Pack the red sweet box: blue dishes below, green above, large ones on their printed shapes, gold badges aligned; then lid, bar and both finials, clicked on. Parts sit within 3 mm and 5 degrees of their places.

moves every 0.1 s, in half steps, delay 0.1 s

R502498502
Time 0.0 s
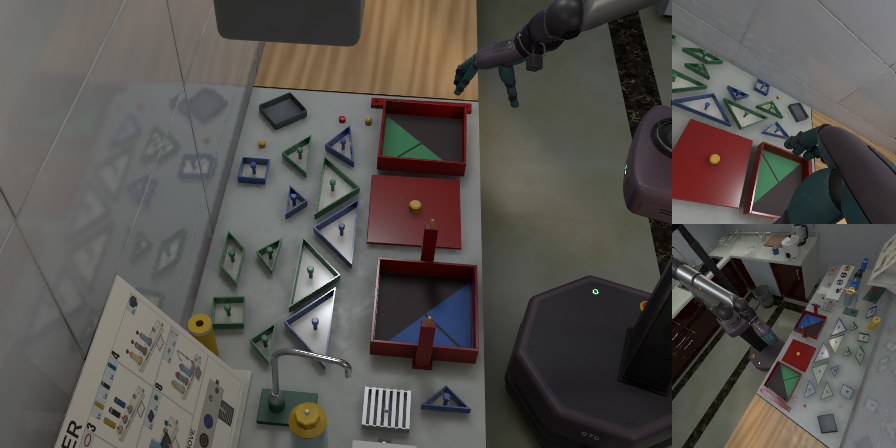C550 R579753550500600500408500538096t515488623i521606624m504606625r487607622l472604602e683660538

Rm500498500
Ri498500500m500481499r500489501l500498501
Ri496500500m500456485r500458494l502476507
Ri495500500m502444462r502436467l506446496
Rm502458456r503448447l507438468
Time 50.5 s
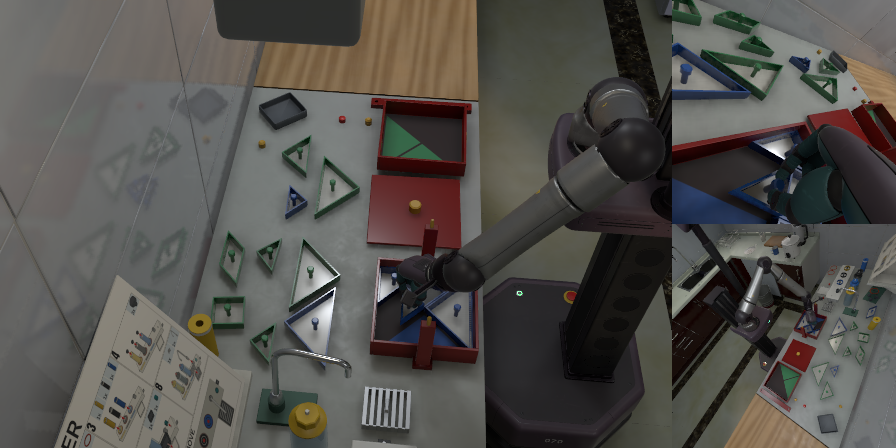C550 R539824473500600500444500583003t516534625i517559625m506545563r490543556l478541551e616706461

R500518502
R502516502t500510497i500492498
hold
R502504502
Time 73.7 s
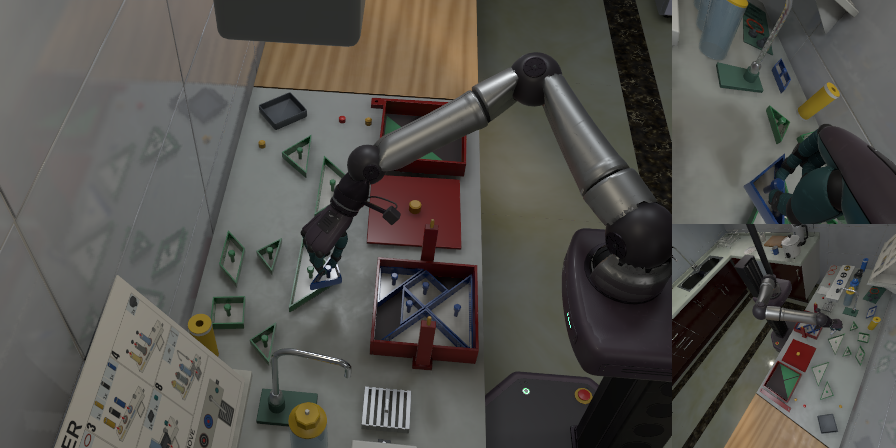C550 R496808473500600500424500435003t515534624i516560625m507545563r490543556l478542551e594726523

B499550501
B499543500
B500535500
B500526500
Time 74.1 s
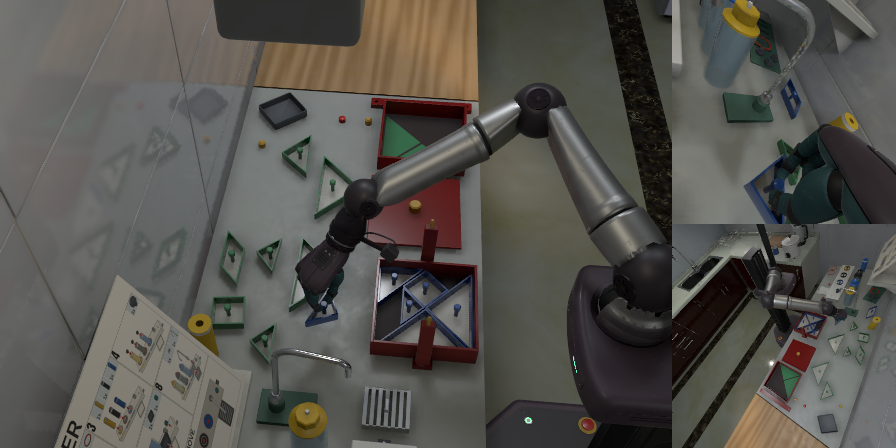C550 R495808456500600500424500434003t515534624i516560625m507545563r490543556l478542551e593726505

R500500502 B500516500
hold
hold
Rt502509498
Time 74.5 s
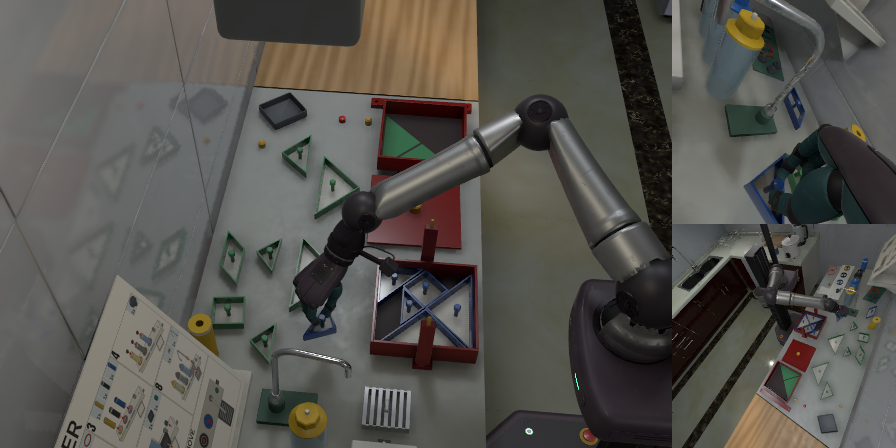C550 R494808453500600500424500434003t515534624i516560625m507545563r490543556l478542551e592726501

hold
hold
hold
hold
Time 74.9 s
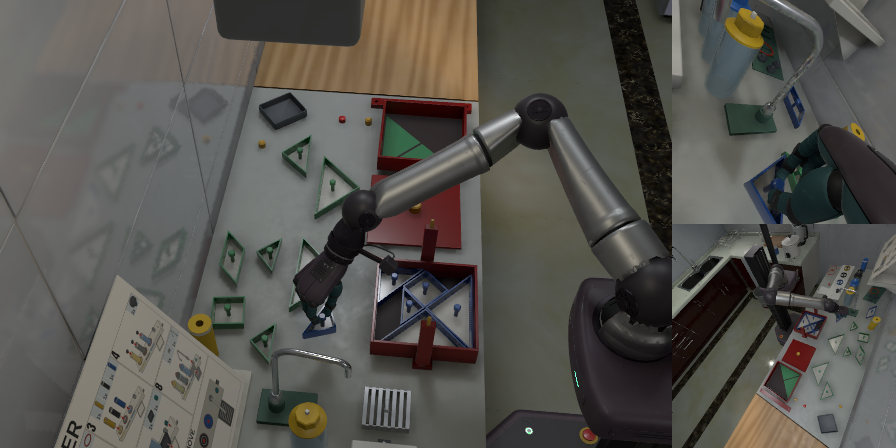C550 R494808453500600500424500434003t516534625i516560625m507545563r490543556l478542551e592726501

hold
R520492501500506500500
R539486502500514500500
R568476508500526500500
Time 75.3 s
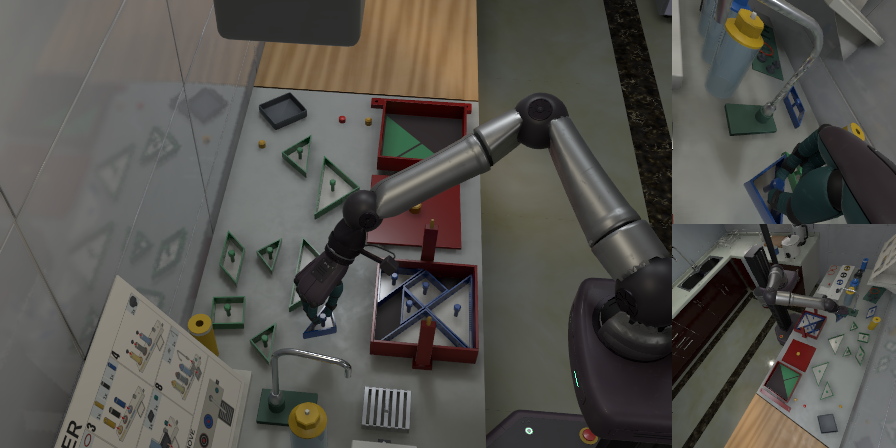C550 R496807454500600500423500436003t516534625i516560625m507545563r490543556l478542551e594724501

R591468513500536500500
R610464520500544500500
R621460525500550500500
R624460532500552500500
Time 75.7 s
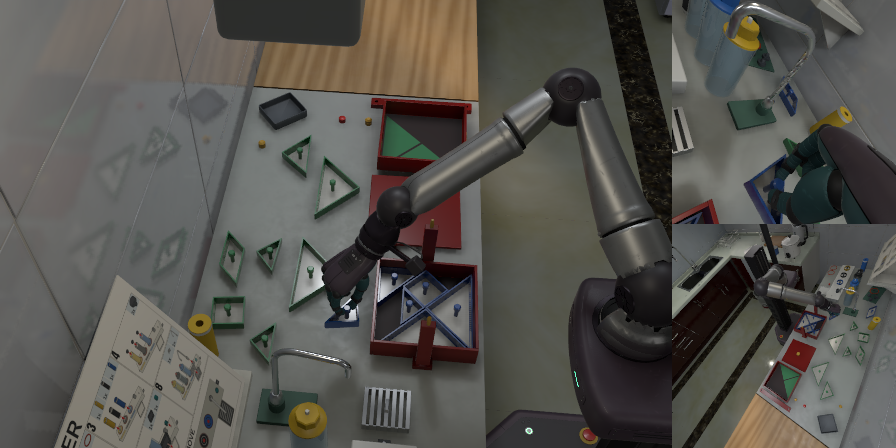C550 R511802456499600500411499454003t516534625i516560625m507545563r490543556l478542551e606705497

R623458539500552498500
R620460545500552498500
R615460552500554498500
R612464558500554500500
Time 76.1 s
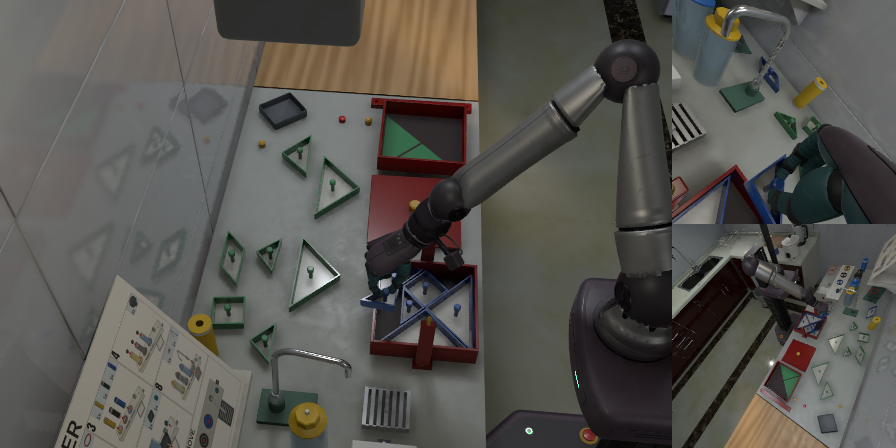C550 R532795464500600500401500484003t516534625i516560625m507545563r490543556l478542551e619683483

R607466567500554500500
R604470574500552500500
R601476580500552498500
R598488587500552498500
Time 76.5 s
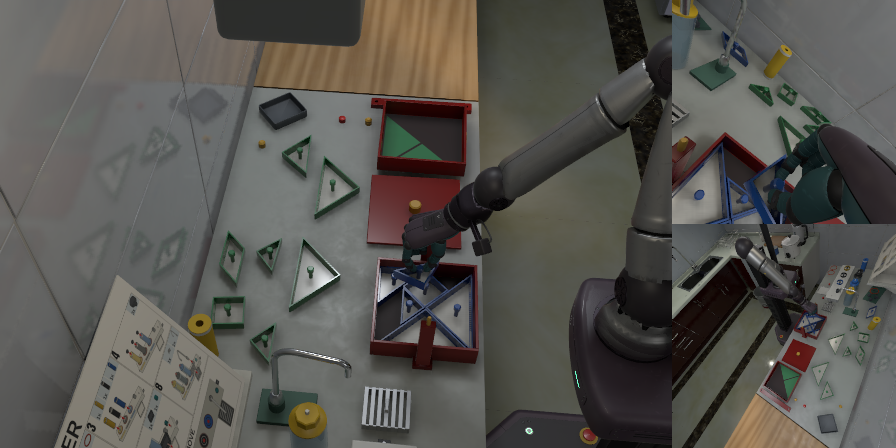C550 R546791474499600500400499509003t516534625i516560625m507545563r490543556l478542551e631673469

R590504588500552498500
R574534580500546500500
R559562568500536500500
R540586551500526500500
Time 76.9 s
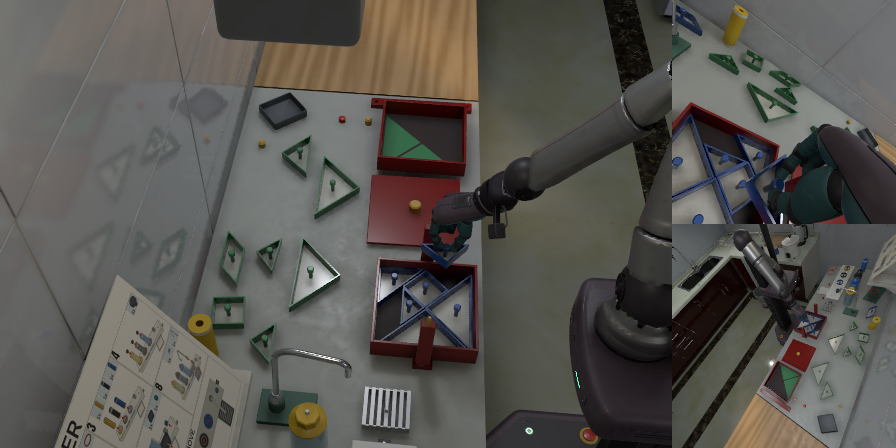C550 R559796487499600499407500536003t516534625i516560625m507545563r490543556l478542551e631670464

R525600535
R515596518502508498500
R509580509
R507554503
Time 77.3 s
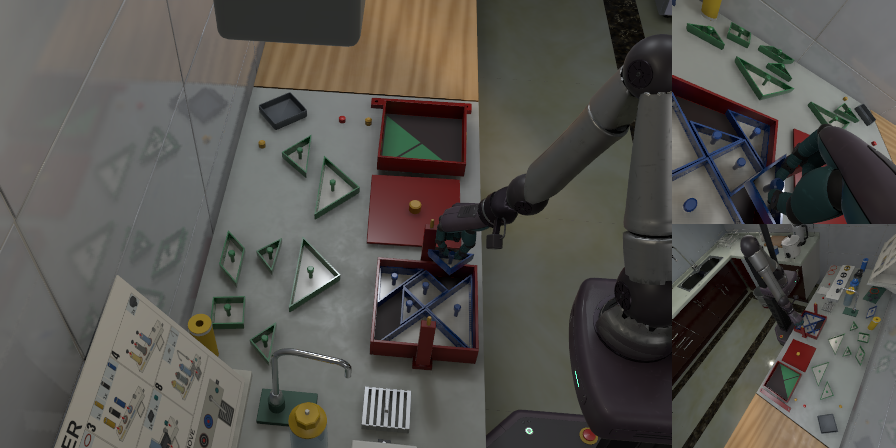C550 R561809491500600499409500541003t516534625i516560625m507545563r490543556l478542551e617675472

R504530499
Ri500493498
hold
hold
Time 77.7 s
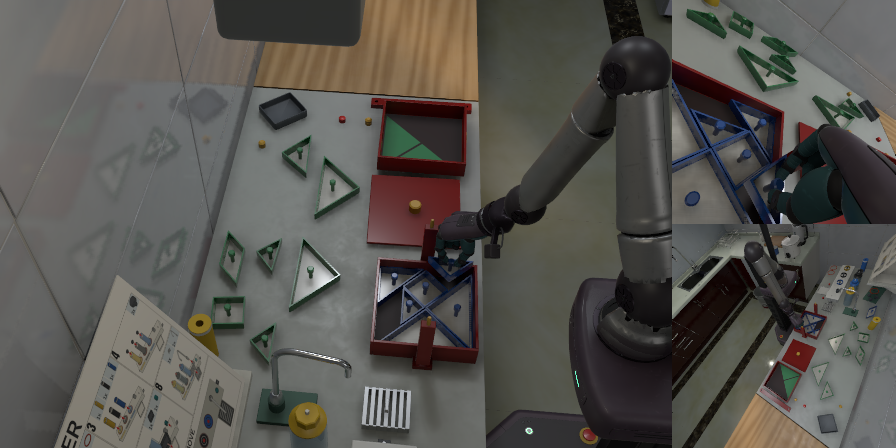C550 R562813491500600500409500541003t516535625i516560625m507545563r490543556l478542551e613678474

hold
hold
hold
hold
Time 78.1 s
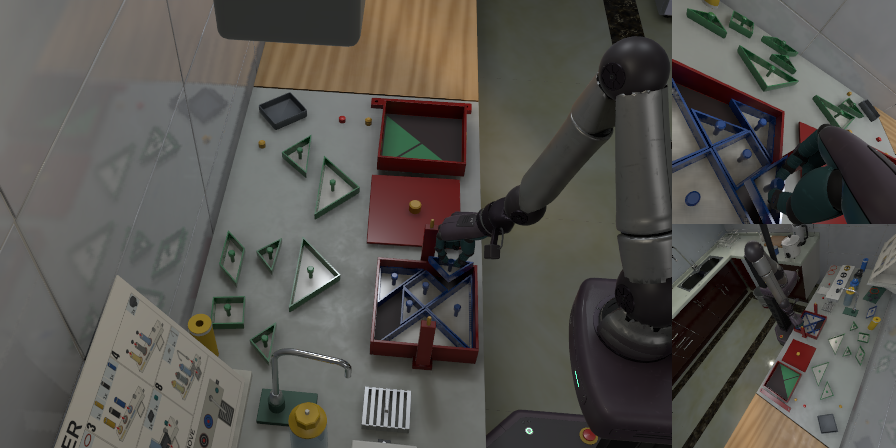C550 R562813491500600500409500541003t516535625i516560625m507545563r490543556l478542551e613678474

hold
R500502500500496500500
R500506500500490502500
R502514502500488502500
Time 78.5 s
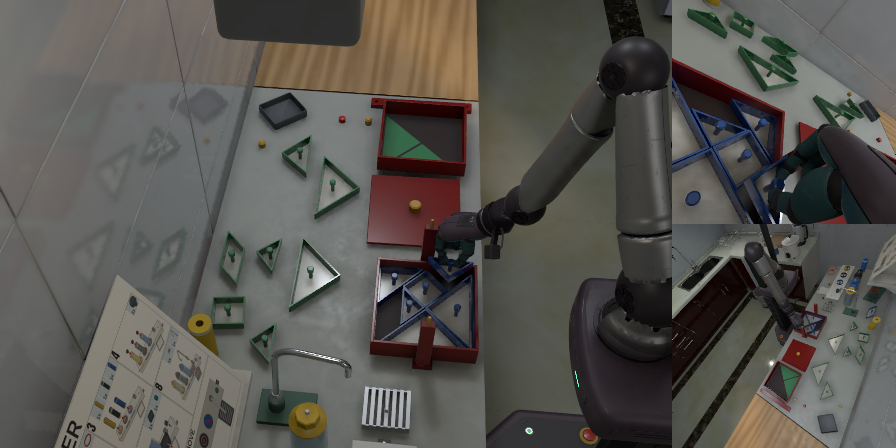C550 R562814491500600500408500539003t516535625i516560625m507545563r490543556l478542551e613678475

R502518502t500508497i502492497
R503520504500494500500
R505520503
R505520503
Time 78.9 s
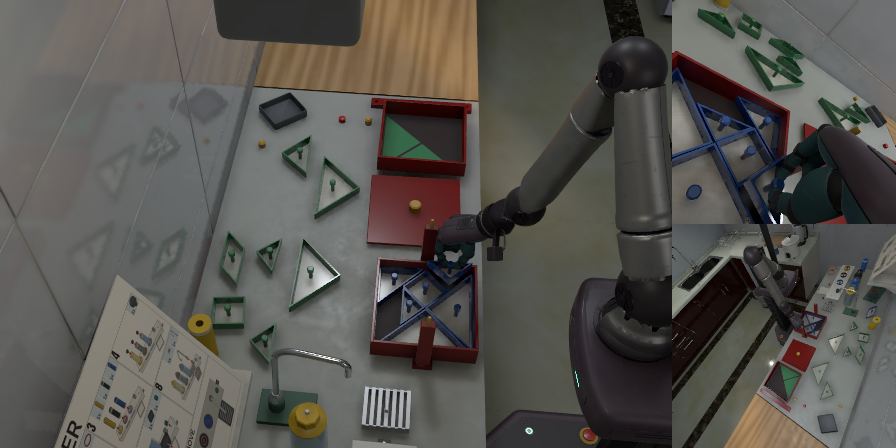C550 R562817491500600500406500535003t516535624i516560625m507545563r490543556l478542551e614681479

R507520503
R505520503
R504520501
R502522500
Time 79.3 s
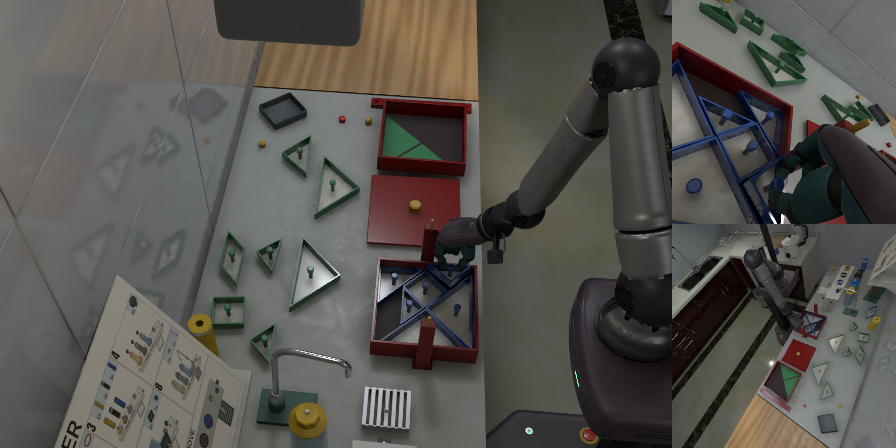C550 R563821492500600500406500535003t516535624i517560625m507545563r490543556l478542551e612684482

R500520498
R499522496
R501522496
R502520498e490518516
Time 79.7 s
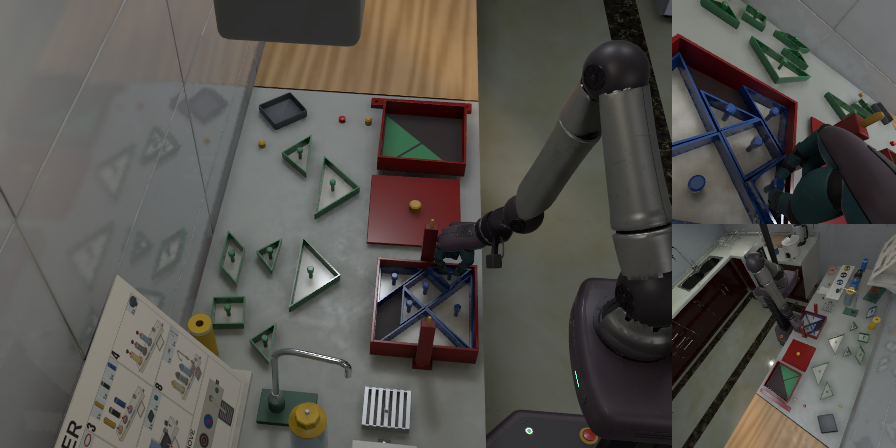C550 R562824492500600500406500535003t516535624i517560625m507545563r490543556l478542551e610686484

R502516498e494516513
R502510498e497512510
hold
hold
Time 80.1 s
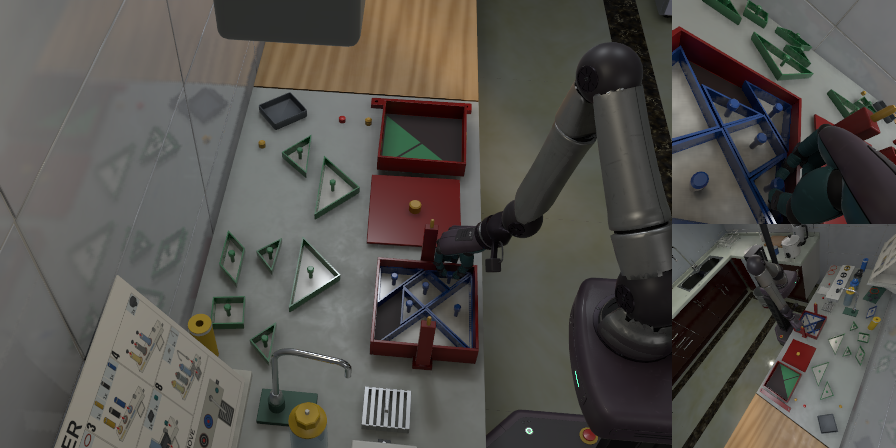C550 R562826492500600500406500535003t516535624i516560625m507545563r490543556l478542551e609688486

hold
hold
Rt500504499i500496499
Rt499500500i500499500
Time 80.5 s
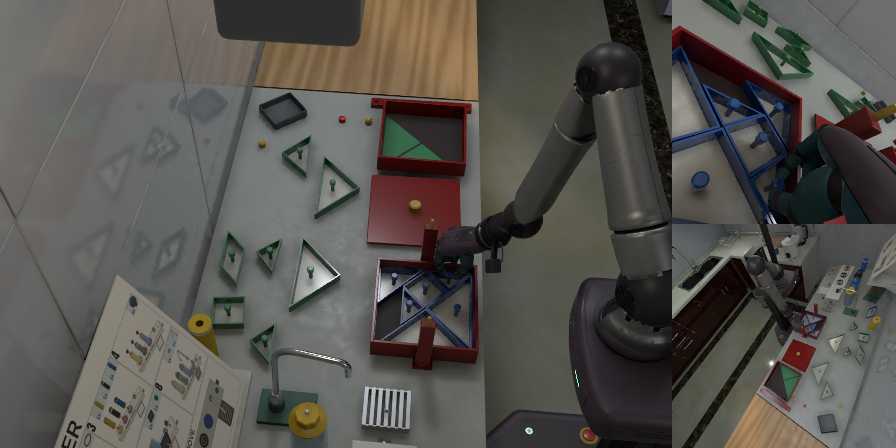C550 R562826491500600500406500535003t516535624i516561625m507545563r490543556l478542551e609689486

R500496500t500498500i500502500
R502494500t500497500i500502500
R504482497
R507468491502498500500t501500500
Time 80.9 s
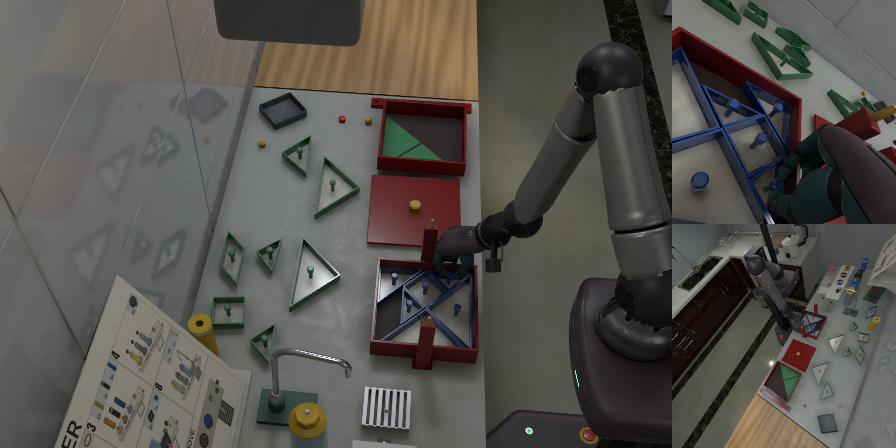C550 R563825491500600500406500535007t515532624i516563625m507545563r490543556l478542551e609688485

R510450472500490500500t500497500i500501500m500498503r500500503l501498502
R507438452500482500500i499501500m500499504r500499503l500499503
R478444434500470500500i499502500m500499507r500498507l501498505
R441458426504460499500r500499504l500499504
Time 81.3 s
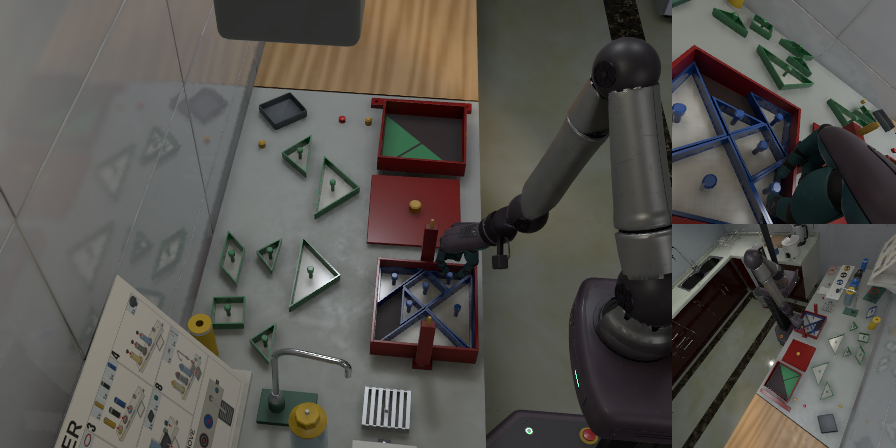C550 R562816485500600500403500525010t515529624i515564625m507544568r490541561l478540555e614681479

R403478429507456503500r500500504
R380492439511454506500m499500502r500500502l500500502
R375500448512456512500m499500502r500500502
R378502455513458520500m500500502r500500502l501500502
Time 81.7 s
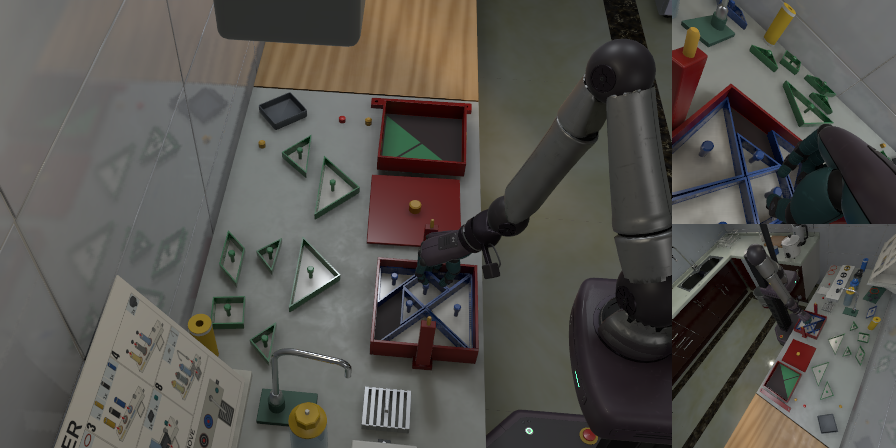C550 R546815476497600505400497504010t515529624i515565625m506544571r490541564l478540558e606681477

R391502461512460529500m500500502r500500502
R404502466511462535500m500500502
R415500470509464537500m500500502r500499501l500499501
R423500473508464539500
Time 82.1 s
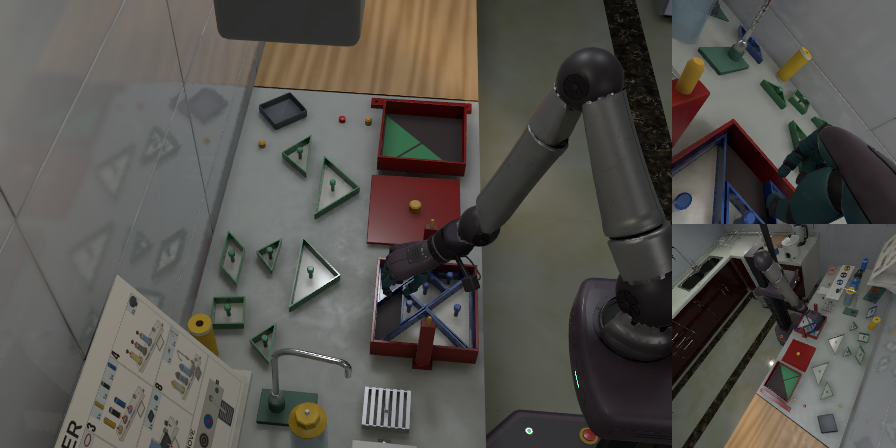C550 R528815471478597509404480480010t515529624i515565625m506543574r490540566l479539559e599688481

R423498473508464539500
R423498473506464540500
R417498470506464538500e483572547
R410500467505462536500
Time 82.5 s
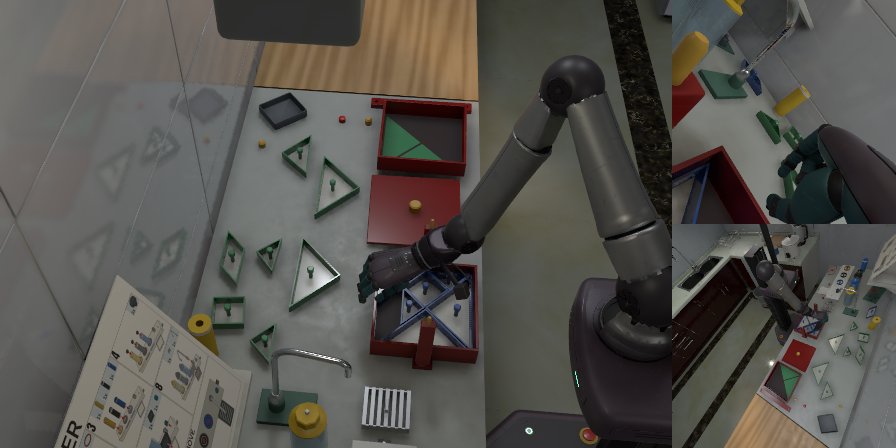C550 R516815467459591507414464463010t515529624i515565625m506543574r490540566l478539560e596698488

R397500463507460531500
R389500458510458525500
R380498451515460518500
R375498446520460511500
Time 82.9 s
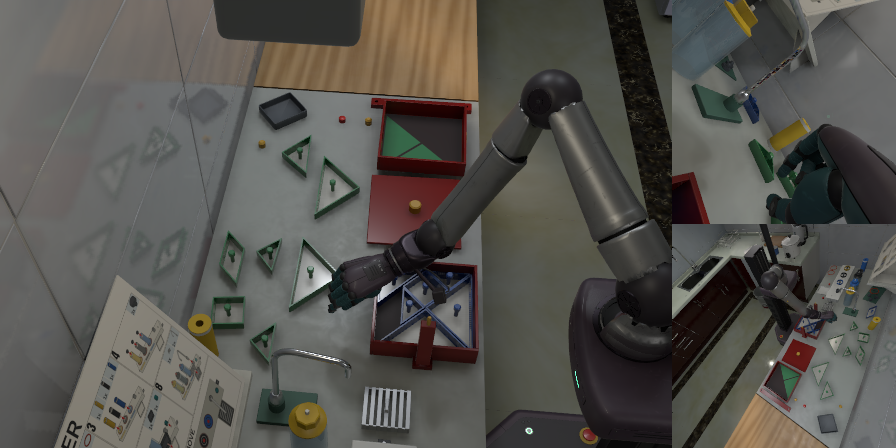C550 R498815461446584500430455444010t515529624i515565625m506543574r490540566l478539560e589708491

R374498442523464505500
R376498439528466500500
R380498439532470497500
R383498436534474495500
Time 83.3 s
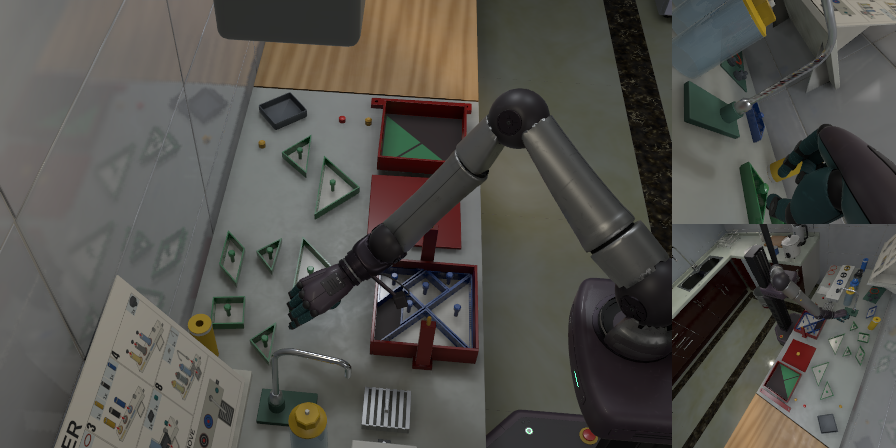C550 R476815451445584502444466424010t515529624i515565625m506543574r490540566l478539560e574711482

R387498432534476495500
R388496426534476497500
R389496417531472502500e417522389
R390496411527468506500e421538392
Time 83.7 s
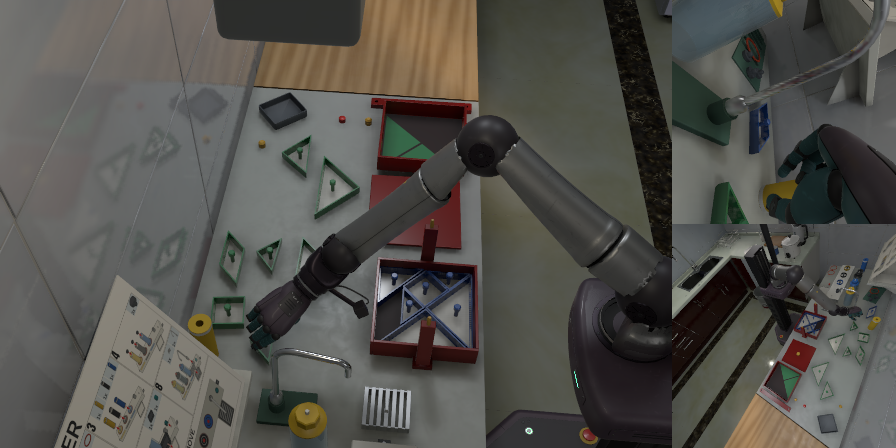C550 R461815441446584508454479414010t515529624i515565625m506543574r490540566l478539560e560712465

R397498402520466509500
R406500395514462512500
R425506388507462509500
R447512387503464506500
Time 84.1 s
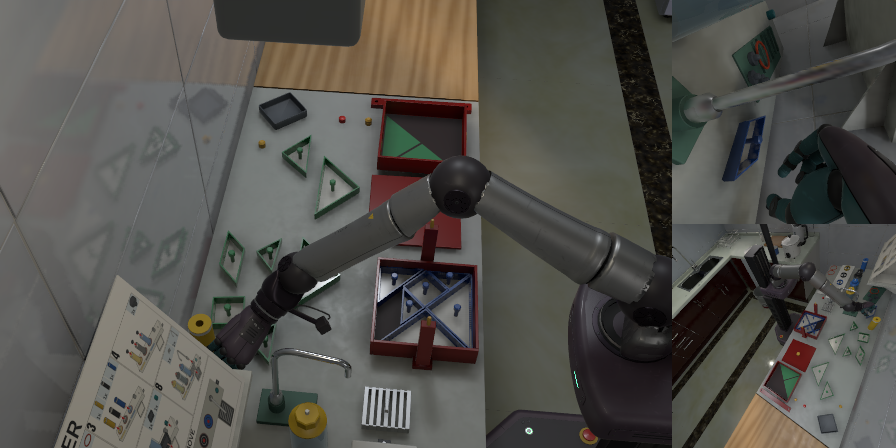C550 R443815424441580504475486404010t515529624i515565625m506543574r490540566l478539560e549721450

R471516401501472504500
R491518423500478502500
R501514453
hold
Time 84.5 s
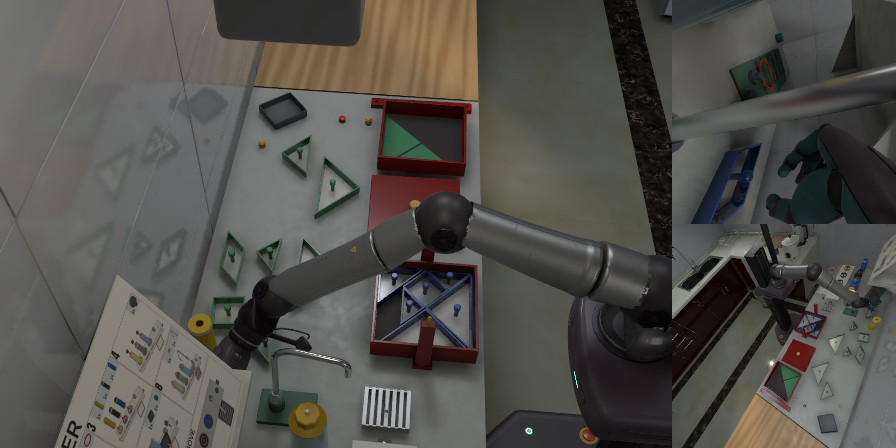C550 R441818411440580497486486402010t515529624i515565625m506543574r490540566l478539560e545728442

hold
hold
hold
hold
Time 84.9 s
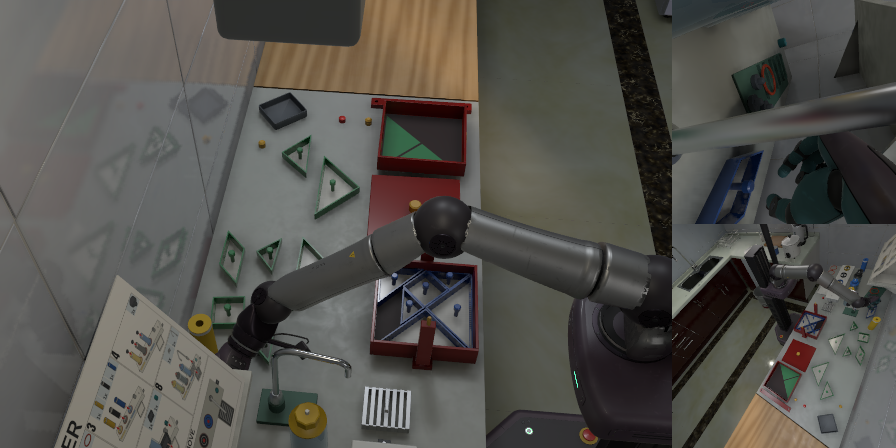C550 R441819411440580497487486402010t515529624i515565625m506543574r490540566l478539560e545728442

hold
R503498504
hold
R505498503
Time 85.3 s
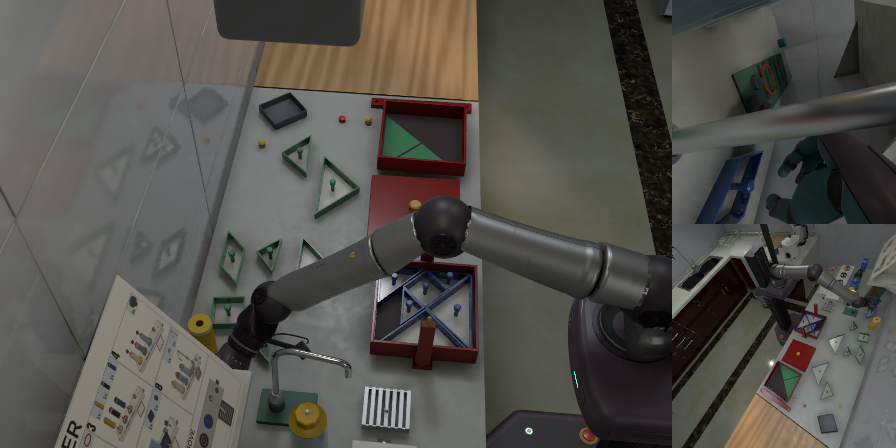C550 R441819411440580497486486402010t515529624i515565625m506543574r490540566l478539560e545728442

hold
hold
hold
R502508502
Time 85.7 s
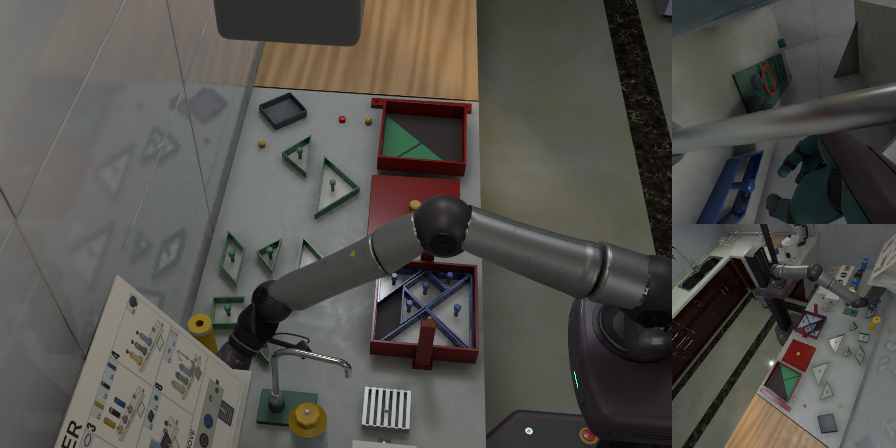C550 R441819411440580497486486402010t515529624i515565625m506543574r490540566l478539560e545728442

R505520503
R505536503e495534509
R504544501
R502544502
